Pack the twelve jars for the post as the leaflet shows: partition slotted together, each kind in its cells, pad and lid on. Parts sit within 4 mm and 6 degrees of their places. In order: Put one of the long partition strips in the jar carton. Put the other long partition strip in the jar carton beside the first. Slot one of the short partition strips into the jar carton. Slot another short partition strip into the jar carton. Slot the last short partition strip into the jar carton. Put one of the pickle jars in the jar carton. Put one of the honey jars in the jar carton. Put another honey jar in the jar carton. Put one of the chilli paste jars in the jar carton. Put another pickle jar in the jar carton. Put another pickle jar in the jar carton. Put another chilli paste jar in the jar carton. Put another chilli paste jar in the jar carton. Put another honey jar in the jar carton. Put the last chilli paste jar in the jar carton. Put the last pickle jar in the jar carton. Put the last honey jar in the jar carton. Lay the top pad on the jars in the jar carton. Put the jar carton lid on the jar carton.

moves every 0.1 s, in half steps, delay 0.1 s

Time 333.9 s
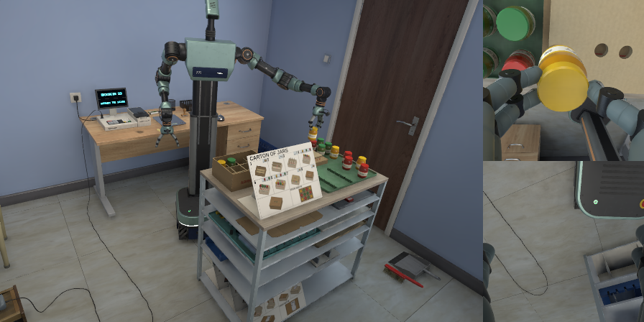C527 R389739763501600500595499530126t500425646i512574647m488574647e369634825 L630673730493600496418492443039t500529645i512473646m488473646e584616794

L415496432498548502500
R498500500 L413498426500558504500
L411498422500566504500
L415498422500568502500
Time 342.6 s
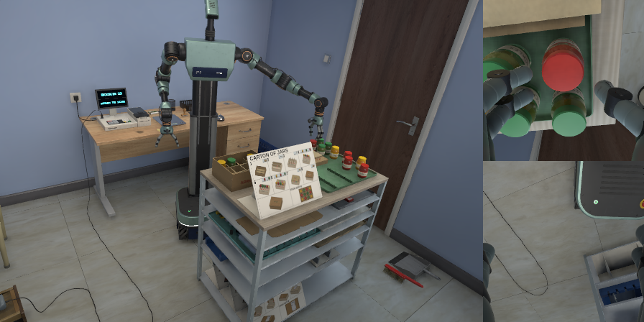C527 R389739763501600500595499530126t500425646i512574647m488574647e369634825 L643695751500600500457500590057t500538645i512464646m488464647e584618802

hold
hold
hold
L496510502
L496522502
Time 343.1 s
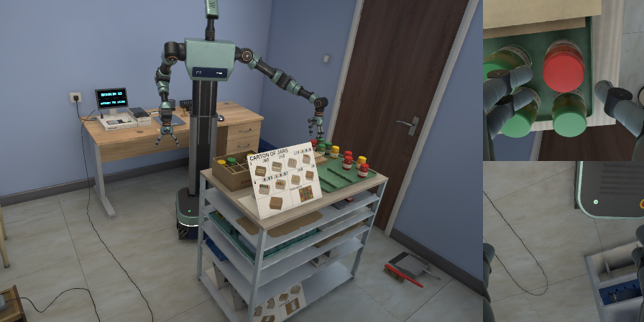C527 R388739763501600500595499530126t500425646i512574647m488574647e369634825 L643695751500600500457500590057t500538645i512464646m488464647e583618801

L496526500t500496500i500503500m500503500
L496524500t500497500
L496520500t500495500i500504500m500504500
L498516502t500488498i500509499m500510499
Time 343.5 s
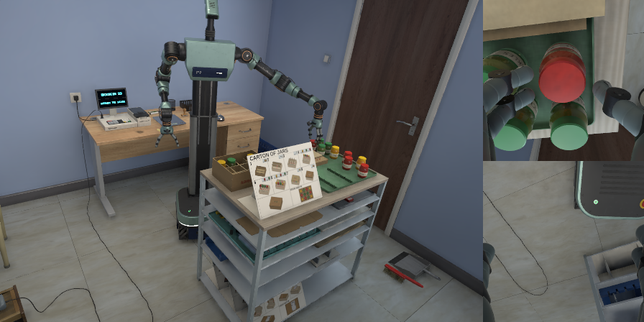C527 R389739763501600500595499530126t500425646i512574647m488574647e369634825 L642701751500600500457500590053t500535645i512466646m488466647e582621799

L498510500t500495500i500505500m500505500
L498500500t500496500i500505500m500505500
Lt500496500
Lt500484496i500510498m500511498
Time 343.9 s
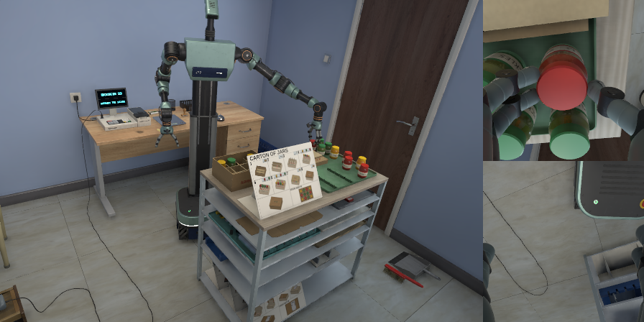C527 R388739763501600500595499530126t500425646i512574647m488574647e369634825 L642703751500600500457500590041t500529645i512471646m488471647e581622798

Lt500475491i500518495m500519495
L498496500t500473490i500520494m500521494
L498482500i500521494m500522493
L498464500t500476491i500520494m500521494
L498436500t500477492i500519495m500520494
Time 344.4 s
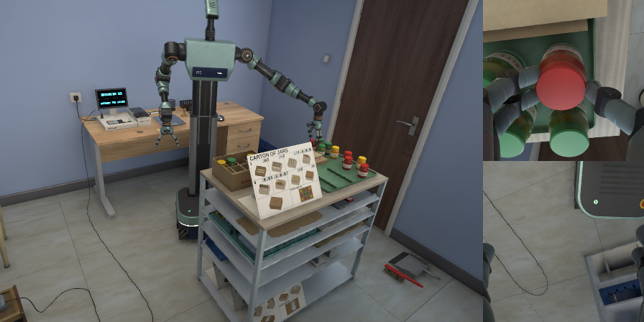C527 R389739763501600500595499530126t500425646i512574647m488574647e369634825 L642700751500600500457500590038t500527645i512472646m488472647e582620800

L494414500t500478492i500518495
L486400495m500519494
L473402483498502500500t500479493m500518495
L446426462496508498500i500517496
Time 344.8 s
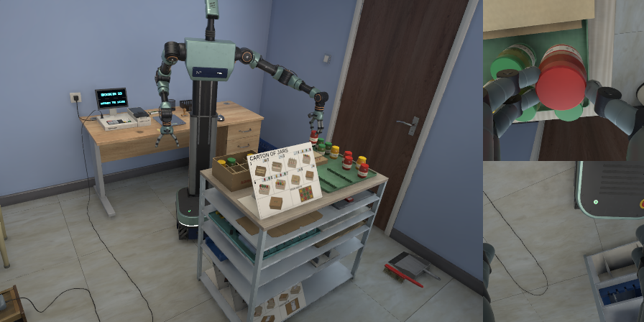C527 R389739763501600500595499530126t500425646i512574647m488574647e369634825 L640681749501600500457501591039t500527645i512472646m488472647e588607809

L418448443494512496500
L403474434494514496500
L399490430492516496500
L397496426492520496500
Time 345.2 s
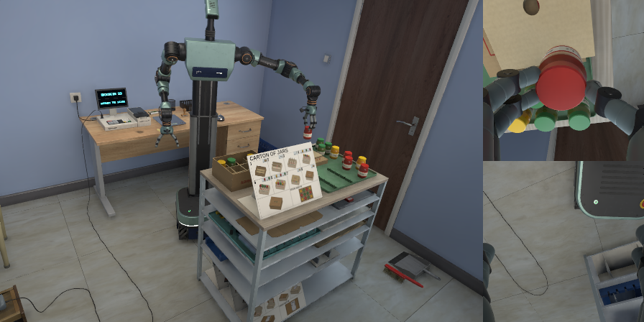C527 R388739763501600500595499530126t500425646i512574647m488574647e369634825 L620675735505600495468506594039t500527645i512472647m488472647e589601811

L397496428494522496500
L397496426494522496500
L397496426496522494500
L397496426498524494500t500480493i500516495m500517495
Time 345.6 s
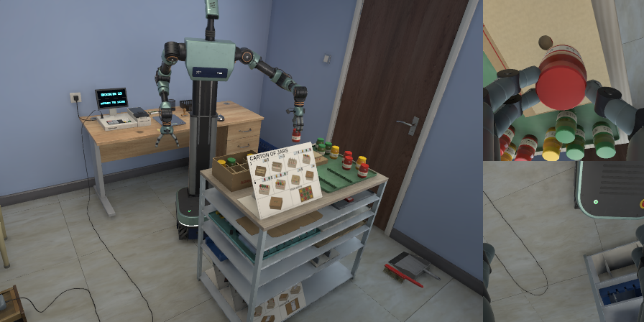C527 R389739763501600500595499530126t500425646i512574647m488574647e369634825 L599675720507599491484510598039t500527645i512472647m488472647e580624803

L395498426498526496500
L397498426500526496500
L401496428502524496500
L399496428502524498500
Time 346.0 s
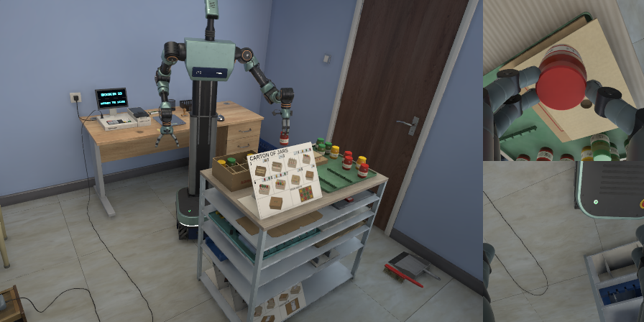C527 R388739763501600500595499530126t500425646i512574647m488574647e369634825 L577675703508599489503510599039t500527645i512472646m488472647e559644782

L399498430502524498500
L397498428504526498500
L397496428506524500500
L399496428506522500500
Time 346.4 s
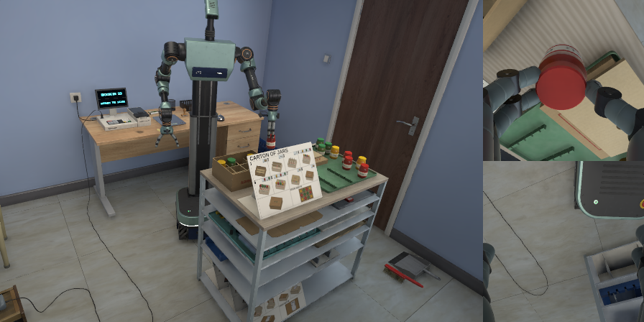C527 R388739763501600500595499530126t500425646i512574647m488574647e369634825 L555675687506599492522507597039t500527645i512472646m488472647e535649762

L399496428506522502500
L401496430506520502500
L403496430506518504500
L409496434506516504500
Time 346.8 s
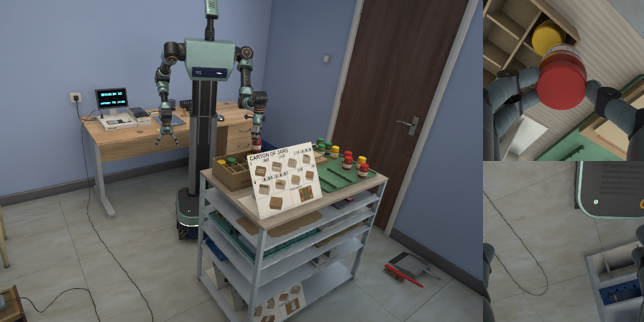C527 R388739763501600500595499530126t500425646i512574647m488574647e369634825 L532675670503600497537502593039t500527645i512472646m488472647e516642747

L416496439506512504500
L436496453504508504500
L457496470502506504500
L480496489
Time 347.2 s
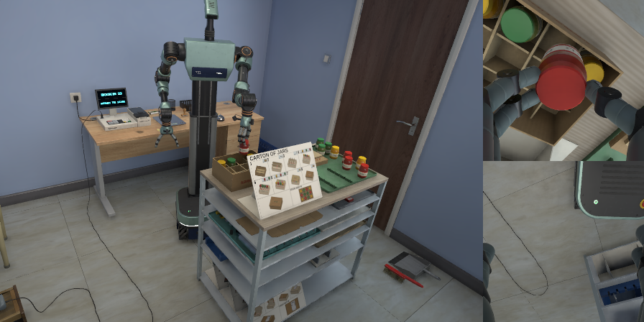C527 R388739763501600500595499530126t500425646i512574647m488574647e369634825 L518675659501600501543499590039t500527645i512472646m488472647e509632737

hold
L502496504
hold
L500498502
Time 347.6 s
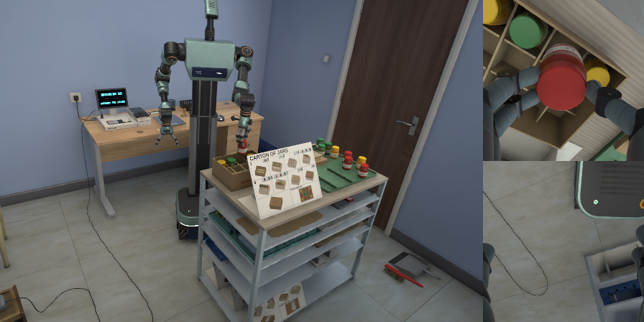C527 R388739763501600500595499530126t500425646i512574647m488574647e369634825 L517675659500600500544500590039t500527645i512472646m488472647e509632736

L502508504498500500500
L504520506496500502500
L504538506
L504550504
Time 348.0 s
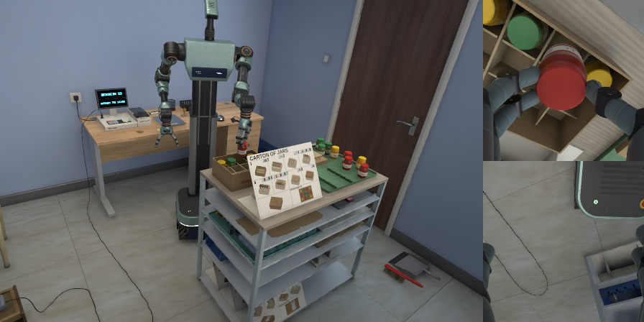C527 R388739763501600500595499530126t500425646i512574647m488574647e369634825 L517680659499600499544501590039t500527645i512472646m488472647e510634738

L502560502
L502562502
L500562502
L500554502
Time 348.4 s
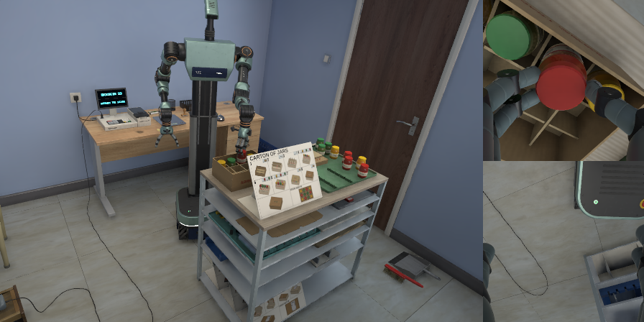C527 R388739763501600500595499530126t500425646i512574647m488574647e369634825 L518694659499600499544501590039t500527645i512472646m488472647e511635739

L500540502
L500526502t500484495i500513497m500513497
L500512502t500495499i500504499m500505499
Lt500501500i500499500m500499500
